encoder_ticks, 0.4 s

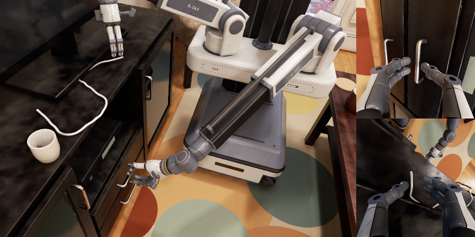R joints 55 113 61 19 -112 -84, 365 -489 465, 24 19 -95, 77 56 31, 28, tips 0 -23 146, 12 22 147, -12 22 147. L joints -35 62 249 66 -40 82, 563 -364 51, 12 -80 -59, -1 -60 80, 20, tips 0 19 145, 12 -18 146, -12 -18 146. Torso joints 222. Camera 1089 -86 960, -69 -16 -71, -28 96 6
2674,3332,61,2269,770,1094,28,0,-23,146,12,22,147,-12,22,147,1649,2752,249,2802,1597,2987,20,0,19,145,12,-18,146,-12,-18,146,222

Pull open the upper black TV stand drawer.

2674,3331,61,2269,770,1093,28,0,-23,146,12,22,147,-12,22,147,1635,2748,265,2808,1611,2988,13,0,15,145,12,-15,146,-12,-15,146,222
